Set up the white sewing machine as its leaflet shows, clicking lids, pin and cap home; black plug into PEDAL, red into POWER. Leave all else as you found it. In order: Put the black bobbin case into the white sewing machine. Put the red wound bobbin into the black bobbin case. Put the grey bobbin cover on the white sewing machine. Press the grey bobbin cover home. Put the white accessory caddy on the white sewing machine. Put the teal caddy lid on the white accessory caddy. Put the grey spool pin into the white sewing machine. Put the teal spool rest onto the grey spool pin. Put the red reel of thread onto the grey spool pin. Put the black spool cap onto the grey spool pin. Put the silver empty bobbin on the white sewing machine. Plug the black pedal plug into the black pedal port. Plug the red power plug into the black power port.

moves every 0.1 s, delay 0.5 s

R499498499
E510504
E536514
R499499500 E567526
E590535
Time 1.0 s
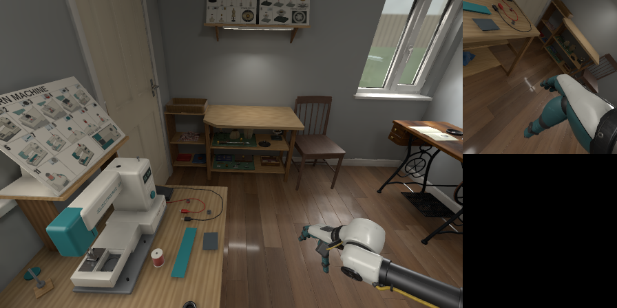C530 R571651358500600500465500594096t515488623i521606624m504606625r487607622l472604602e619581267 E480526

E593536
E574528
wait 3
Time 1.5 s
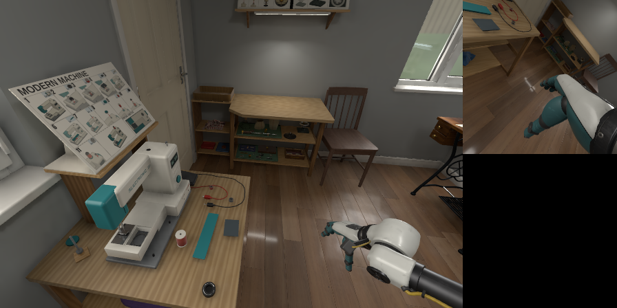C534 R592649345500600500482500598096t515488623i521606624m504606625r487607622l472604602e624579248 E490530

hold
hold
hold
hold
Rm500499500
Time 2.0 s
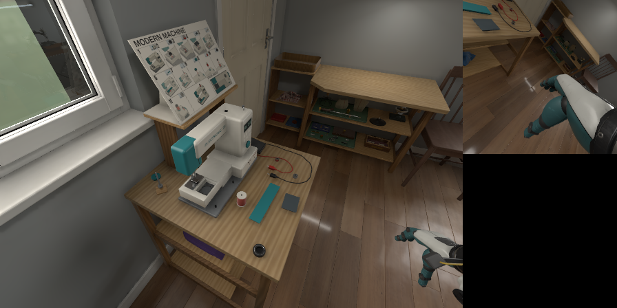C540 R623647313500600500513500599096t515488623i521606624m504606625r487607622l472604602e624577211 E508537

Ri498500500m500488501r500494501l500499500
Ri496500500m500457488r500467498l502482507
Ri495500500m502442464r502438474l505451500
Rm502455454r502444453l507437475
Ri498500500m502479464r503468451l505454452
Rm501495484r502492471l503482460
Rm500498493r500499490l501500479
Rm500500496l501500496
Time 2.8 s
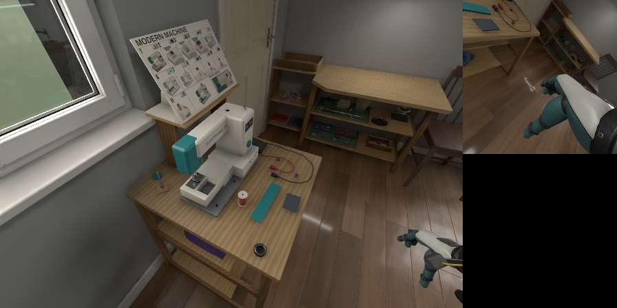C540 R624647313500600500513500599088t515488623i518605624m504577621r487586622l473594607e624577211 E508537

Rm500500497r500501496l500501497 B500499502
B499497507
Rr500500498 B498494515
Rr500500499 B497491525
B496488534
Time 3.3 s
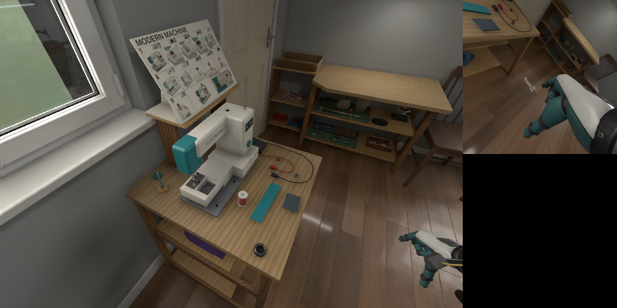C540 R624647313500600500513500599072t515488623i516605624m506544577r490540570l479538562e624577211 E508537

B496485542
B495482549
B494479556
B493476562
B493474568
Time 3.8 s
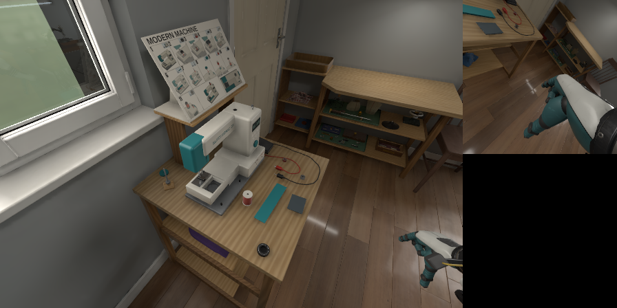C540 R624647313500600500513500599072t515488623i516605624m506544575r490540567l478539560e624577209 E508537

B493473573
B493471578
B493470580
B492470581
B492470581
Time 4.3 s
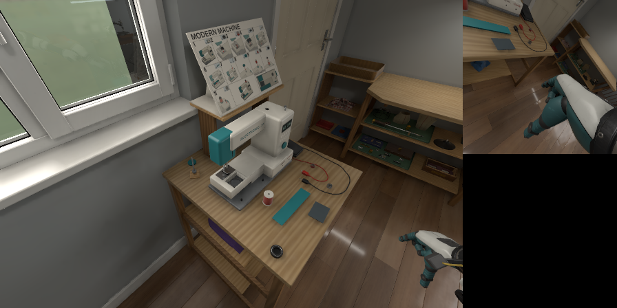C540 R624647313500600500513500599072t515488623i516605624m506544575r490540566l478539560e623577208 E508537

B492469581
B493470580
B493470579
B493472574
B493473571
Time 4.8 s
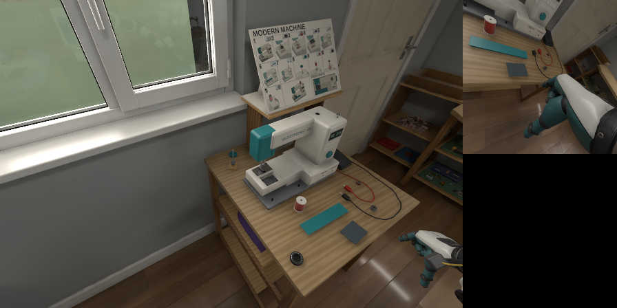C540 R624647313500600500513500599072t515488623i516605624m506544575r490540566l478539560e622577208 E508537

B493475567
B494478561
B494480554
B495483547
B496486539
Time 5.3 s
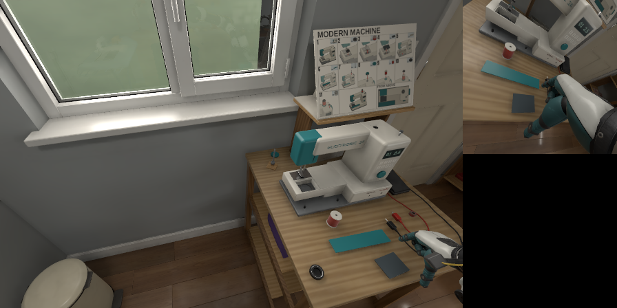C540 R623647313500600500513500599072t515488623i516605624m506544575r490540566l478539560e622577208 E508537

B497488531
B497491522
B498495514
hold
hold
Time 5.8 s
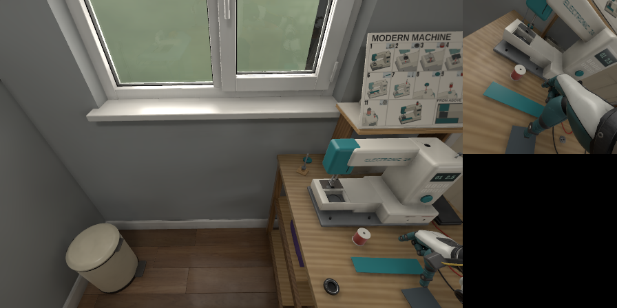C540 R623647313500600500513500599072t515488623i516605624m506544575r490540566l478539560e623577209 E508537

hold
hold
hold
hold
hold
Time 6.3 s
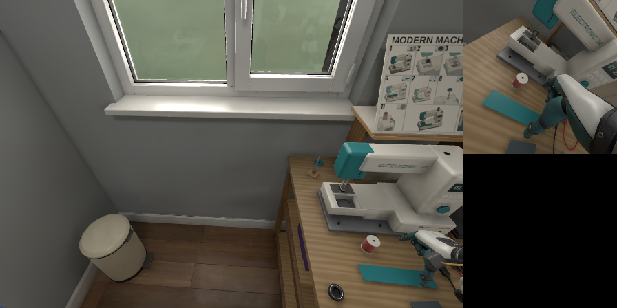C540 R623647313500600500513500599072t515488623i516605624m506544575r490540566l478539560e624577211 E508537

hold
E497500
E479499
E449497
E416494
E391492
E382491
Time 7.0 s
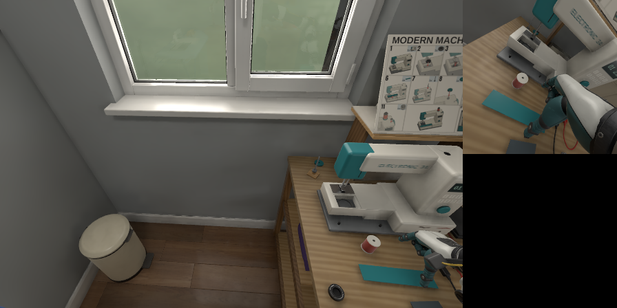C540 R624647313500600500513500599072t515488623i516605624m506544575r490540566l478539560e624577211 E508537

E392492
E419494
hold
hold
hold
